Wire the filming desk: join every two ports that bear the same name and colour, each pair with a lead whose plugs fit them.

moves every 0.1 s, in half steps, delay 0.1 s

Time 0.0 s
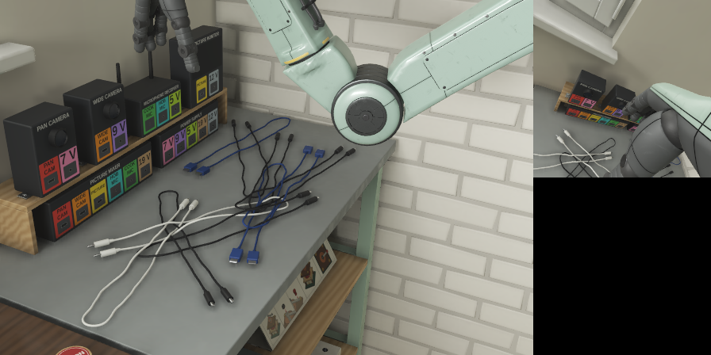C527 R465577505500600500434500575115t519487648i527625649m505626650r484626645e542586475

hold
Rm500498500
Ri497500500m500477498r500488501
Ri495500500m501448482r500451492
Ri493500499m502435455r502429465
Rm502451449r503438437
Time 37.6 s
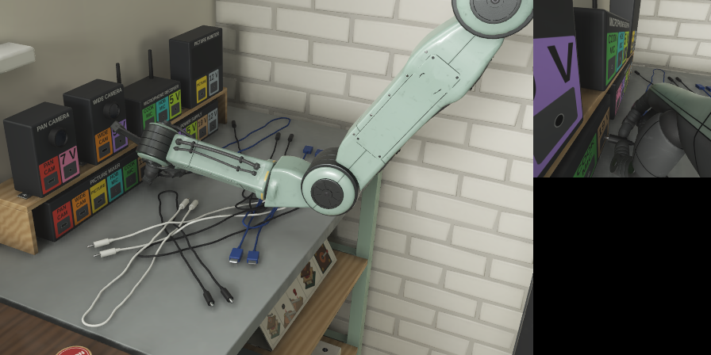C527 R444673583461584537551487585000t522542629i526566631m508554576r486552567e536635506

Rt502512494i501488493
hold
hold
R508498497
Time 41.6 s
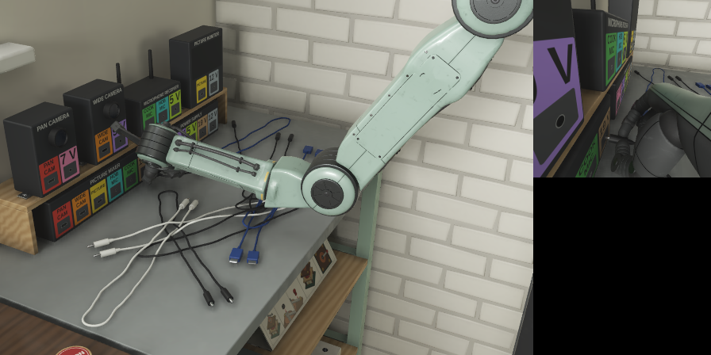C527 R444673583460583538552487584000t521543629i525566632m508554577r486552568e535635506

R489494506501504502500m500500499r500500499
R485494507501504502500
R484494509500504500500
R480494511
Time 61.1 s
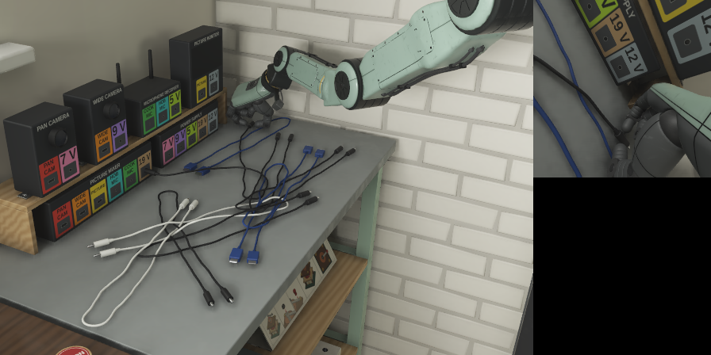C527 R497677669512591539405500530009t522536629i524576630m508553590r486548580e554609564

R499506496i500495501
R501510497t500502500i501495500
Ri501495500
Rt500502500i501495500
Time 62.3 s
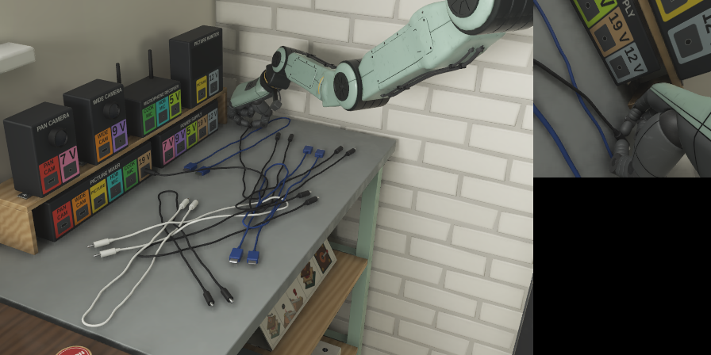C527 R497677669513591539405500532000t522542628i525568630m508552585r486549575e554609564

R501484497i501496499m500500496r500501497
R502478499t501503499i501497499m500500496r500501497
R500486500t500502499i500498499m500501497
R500494500m500501500
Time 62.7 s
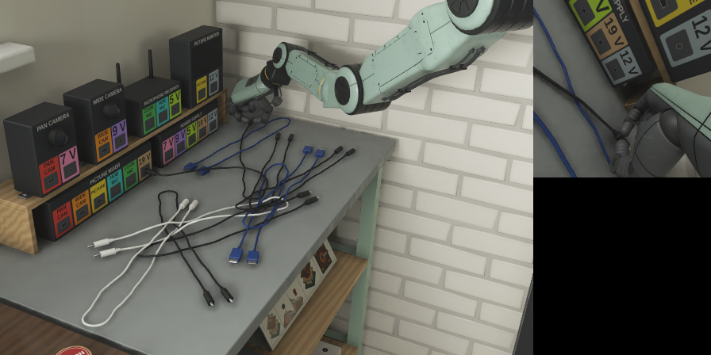C527 R497674668513591539405500532000t522542628i525568630m508552579r486550571e554611563

Rm500501502r500500501
hold
hold
R495486485500494500500i501497498m500500502r500500501
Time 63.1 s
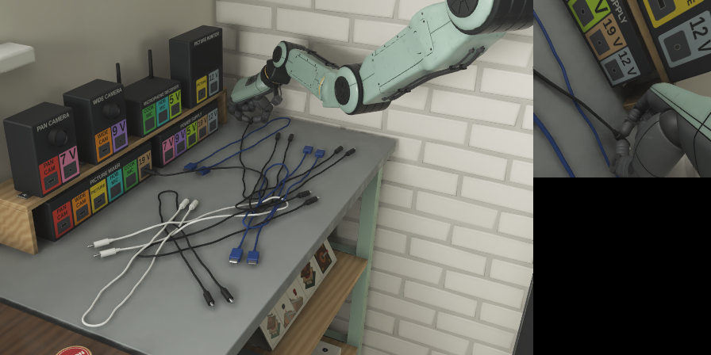C527 R497674668513591539405500532000t522542628i524568630m508553581r486550572e554611563

R494474468500488500500t501505498i501495497m500499500r500501500
R491474448500476500500t501507497i501493496m500500498r500501498
R489480434500466500500t501509497i501492496m500500496r500501497
R486486427500462500500t502510496i502490495r500501497
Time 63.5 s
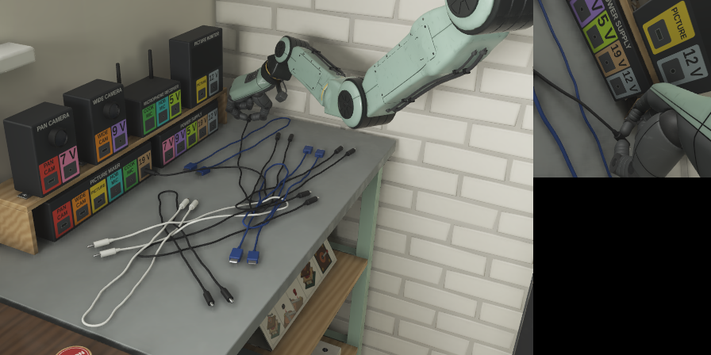C527 R495669660507591540402500518000t522542628i525568630m508553580r486550571e556616558

R485490425497462499500t502511495i502489494m500501497r500501497
R485494425497462499500t502513494i503488493
R485496425498460501500t502514493i503487492m500501498
R487500424498460501500
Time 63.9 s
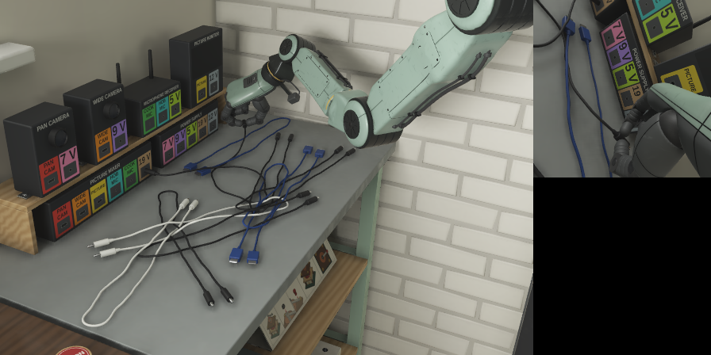C527 R492667644496591541401500490000t522542629i526568630m508554577r486552568e558624551

R487500422497462499500t502514493i501485492
R485502423497462499500i500485491
R485502423498462501500
R487504422498462501500
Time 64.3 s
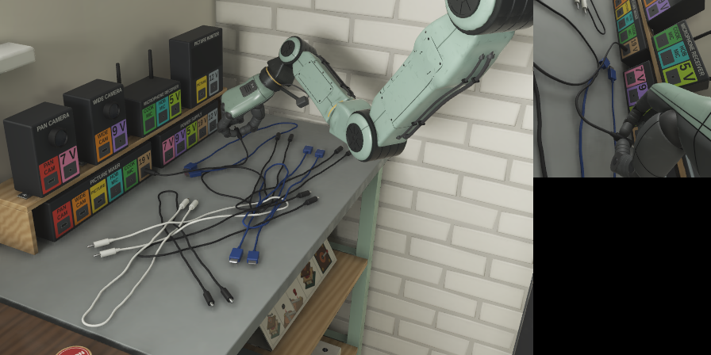C527 R488667627484591538408500461000t522544628i524567631m508554576r486552568e560628545

R487506422497462499500
R485508423497462499500
R485508425498462501500
R485510423498462501500
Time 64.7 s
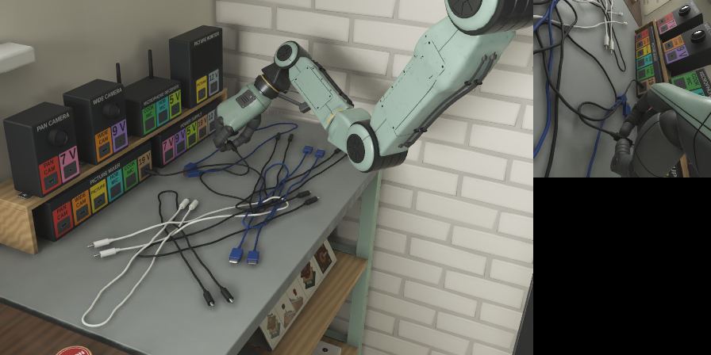C527 R485668610474591532422500437000t522544628i524567631m508554576r486552568e559632540

R487514422497462499500
R485514425497462499500
R486518427498464501500
R487522435498470501500
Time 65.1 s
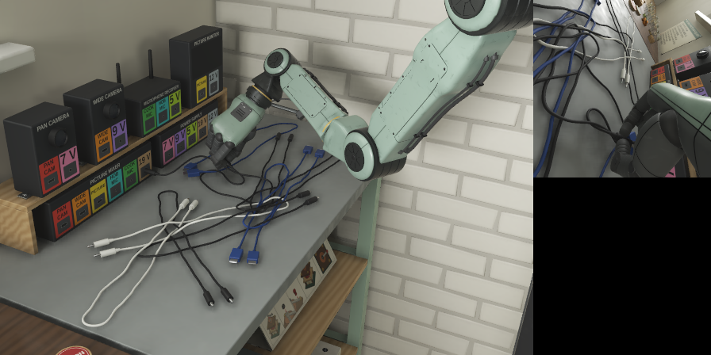C527 R481671592466591524443500418000t522544628i524567631m508554576r486552568e558634536

R491524448499478498500t503514493i503486491
R495524466499488498500t502513494i502487493
R498522482498496501500t502511495i502488494
Rt502510496i502490495
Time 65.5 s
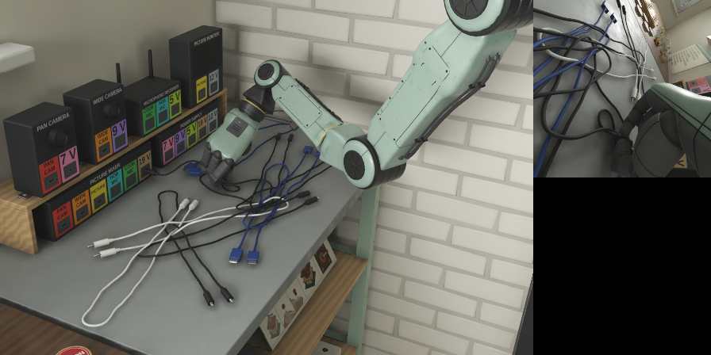C527 R479676582464591519455501410000t521544628i524568631m508554576r486552568e557636532

R499506498t503511495i502488493
Rt504512494i503487492
R499506498t504514494i503486492
Rt504514493i503486491
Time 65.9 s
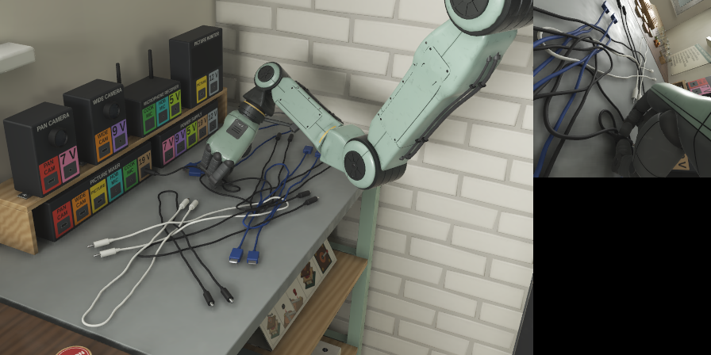C527 R479676582463591518456500410000t520544628i525567631m508554576r486552568e557636531

Rt503509496i500491494m500499503r500499502
Rt502499499i497501497m500498509r500499506
Rt502492501i497509499m500499509r500497511
Rt502492502i498510500m500500507
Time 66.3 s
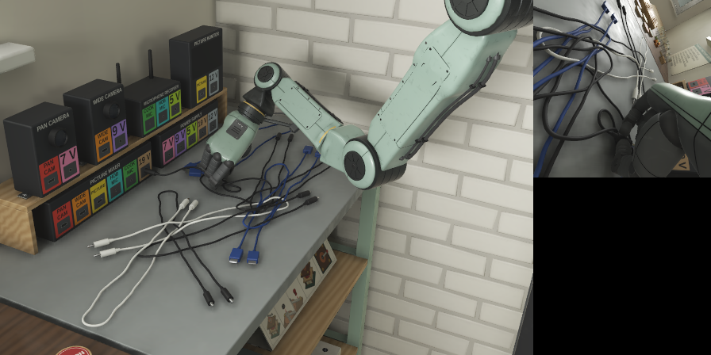C527 R479676582463591518456500410000t521542627i525568630m508552581r486550571e557636531

Rt501492502i498510502m500500503r500499506
Rt500496501i499504501m500500505
Rr500500501
Ri500499500
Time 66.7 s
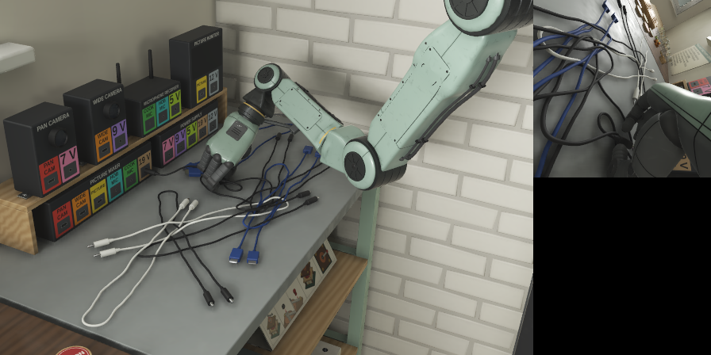C527 R479677582463591518456500410012t522535629i523579631m508552588r486549579e557636531

R500492500
R500482500
R500474500t500501500
R500472500499502498500
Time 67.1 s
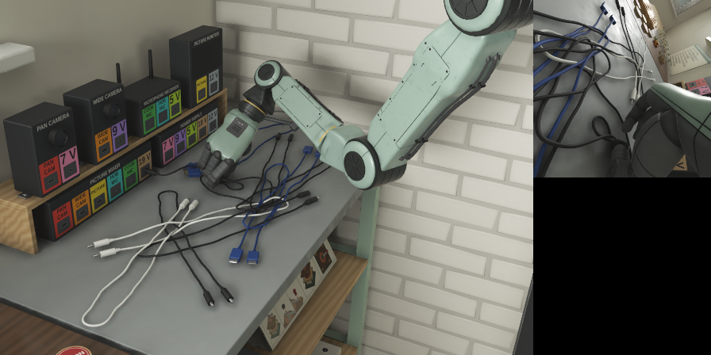C527 R479674582463591518456500410012t522534629i523578631m508553590r486548579e557636531

R503474501496516495500
R505476503492534488500
R508480504488550483500
R508484506485560482500
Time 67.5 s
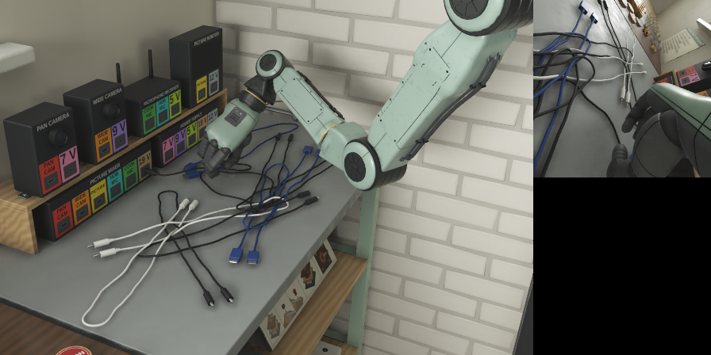C527 R480669582473594520440500420011t522535629i523578631m508553590r486548579e557636531

R508488506482562483500
R510490505478564484500
R511490507477564487500
R511492507476564491500
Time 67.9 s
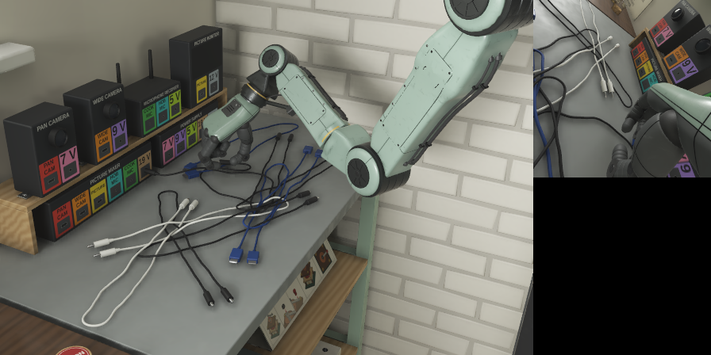C527 R483667583494599513410500457011t522535629i523578631m508553590r486548579e559638528

R513494506475564496500
R512494504474564498500
R512494504473564501500
R512494504473564503500
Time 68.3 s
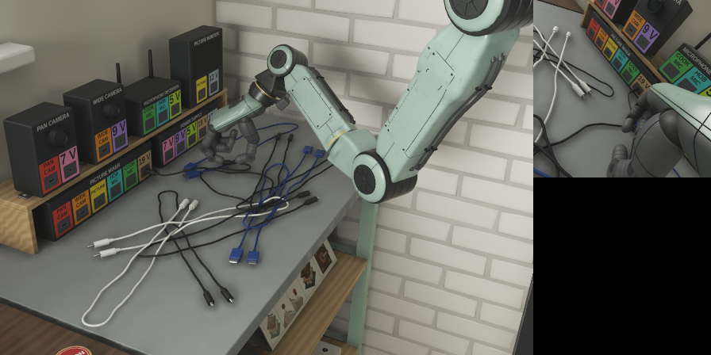C527 R486665584499600494400499505011t522535629i523578631m508553590r486548579e561640525

R514496504475564506500
R514496504476564510500
R513496502477564514500
R511498503478564516500
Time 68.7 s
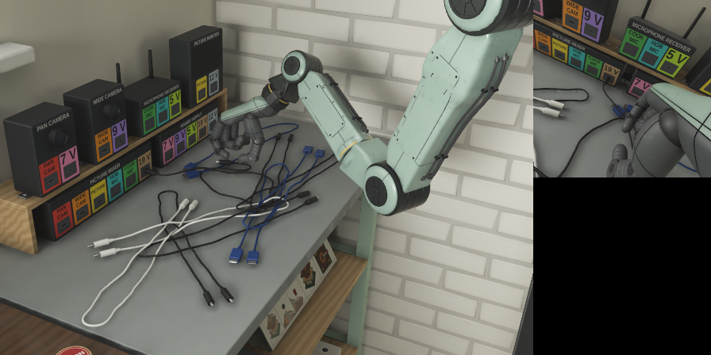C527 R489664584486596477415500552011t522535629i523578631m508553590r486548579e567643520

R511500503480562517500
R511502503483562518500
R511502501487556519500
R508504499491546518500
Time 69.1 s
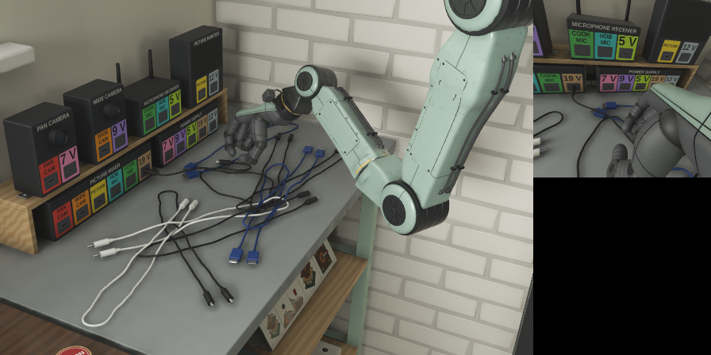C527 R490663585462589476448500586011t522535629i523578631m508553590r486548579e573647509

R506506498496532512500
R504508499498520507500
R503508501
hold
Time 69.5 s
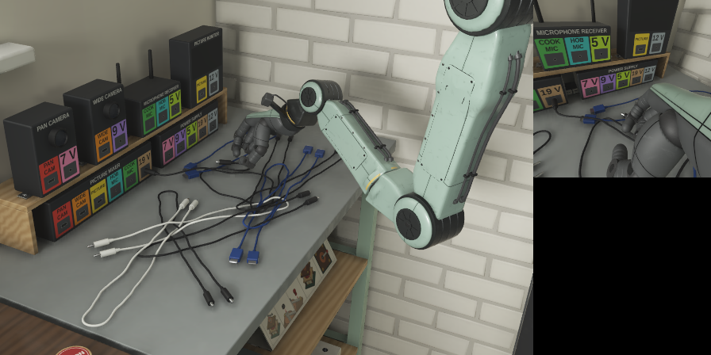C527 R491664585450585483468500595011t522535629i523578631m508553590r486548579e578649501

R500500500500500500500
hold
R502498499
R515490506
R529478511
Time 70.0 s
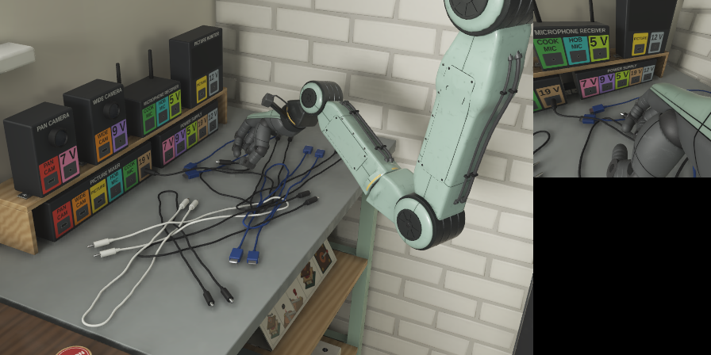C527 R491664585450585483468500595011t522535629i523578631m508553590r486548579e578649500

R543466515
R549462515
R540470514
R527480510
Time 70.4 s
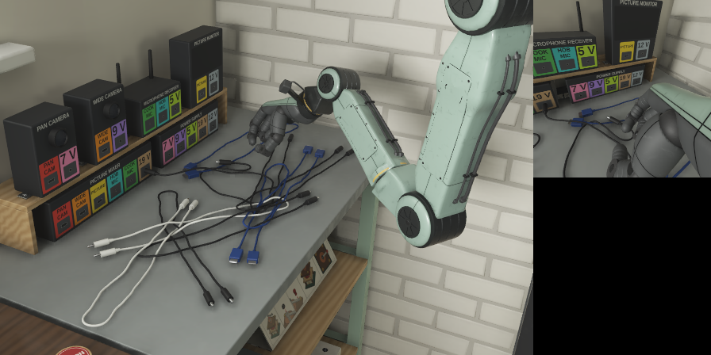C527 R501657588449585483468500595011t522535629i523578631m508553590r486548579e579649502

R512490504
hold
R500500500
hold
R499498503
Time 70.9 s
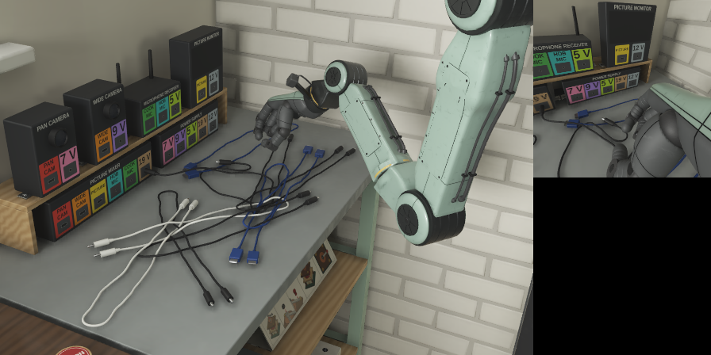C527 R503655589450585483468500595011t522535629i523578631m508553590r486548579e579648503

R492490513501506496500
R482484527503510491500
R467496547505518484500
R455514561506524479500
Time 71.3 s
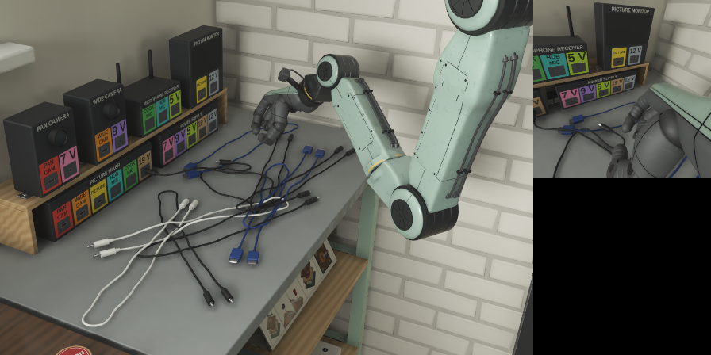C527 R501653594453587487473500596011t522535629i523578631m508553590r486548579e577648506

R454528559504522480500
R462538551503520482500
R475536534503514489500
R486530515503506495500
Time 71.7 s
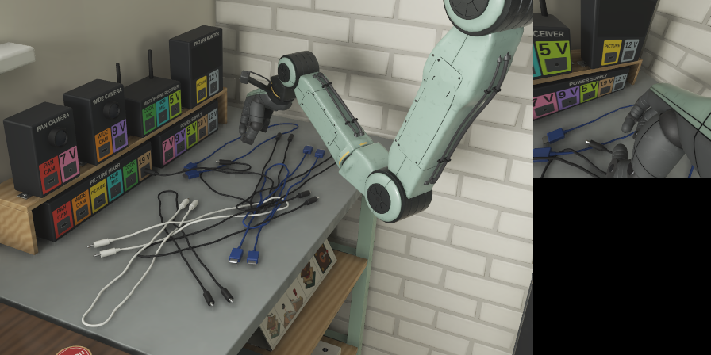C527 R492660606465593495489501599011t522535629i523578631m508553590r486548579e567644516

R495518504
hold
R500502500
hold
